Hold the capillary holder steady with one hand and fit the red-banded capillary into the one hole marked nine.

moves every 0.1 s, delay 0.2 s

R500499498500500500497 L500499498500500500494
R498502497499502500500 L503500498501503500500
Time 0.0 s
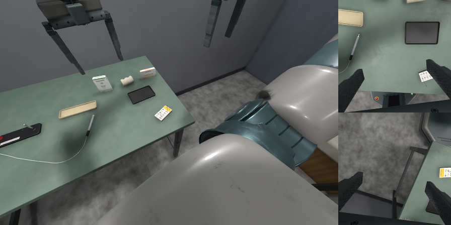C554 R545553379500600500423500437128e613491327 L436560346500600500577500564128e389506277

R494507495497504500494 L508503498502507499489
R489514493494508500500 L515506498504513498500
R485519491492511500495 L520509498505518498490
R483523489491513500500 L523511498506521498500
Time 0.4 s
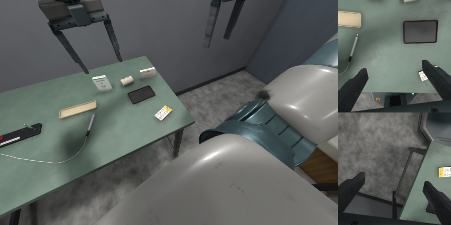C554 R544555379500600498421498439119e612491328 L438561346501600501580499560111e388507277

R483524488490513500495 L525511498507522497489
R483524488490513500500 L526511497507522497500
R482524488490514500494 L526512497506523497489
R481524489490514501500 L525512497506523497500
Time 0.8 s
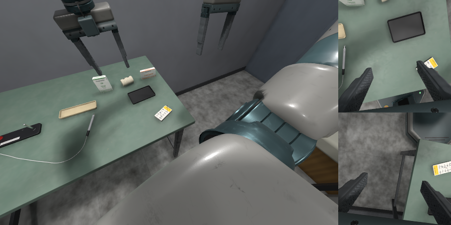C554 R539563375499599486412493452109e608490332 L446565346504600508593493537090e387510278

R482524489490514501495 L525512497506523497490e498515505
R482524489490513501500 L525512497507522497500e498513504
R482523488490513500495 L526512496507522497489e499514505
R482523488490514500500 L526512496506522497500e499520507
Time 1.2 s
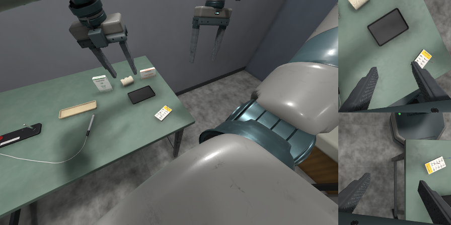C554 R532572372496597474406488469098e603491338 L455570345511599513599488509069e386516279

R481523489490514500494 L525512496506522497490e500521508
R481524489490514501500 L525513497506522497500e501521508
R481524489490513501495 L525513497507523497489
R482523489490514501500 L525513496506523497500
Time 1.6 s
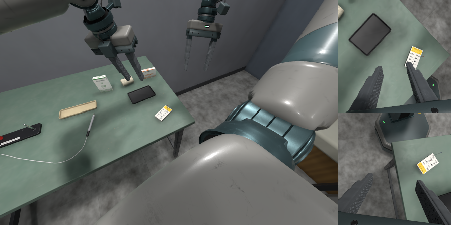C554 R526581368491593463402485487087e598493344 L464574345518597517597485482048e386521281

R482523489490514500494 L525513496506523497489
R482523489490514500500 L524514496506522497500
R481523489490514500495e497525519 L524515496507522497490
R481523489490514501500e500529518 L523515495507522497500
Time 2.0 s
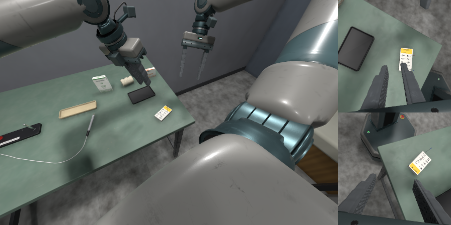C554 R519589365484587454401485506076e595497349 L473579344526595518587485454026e386528284

R482523489490514501500e502531517 L524515495507522497500
R482523489490514501500e502532516 L523515495506522497500
R482523489490513500500e504535515 L522516496506522497500
R482523489490513500500e505537514 L521517496506523497500
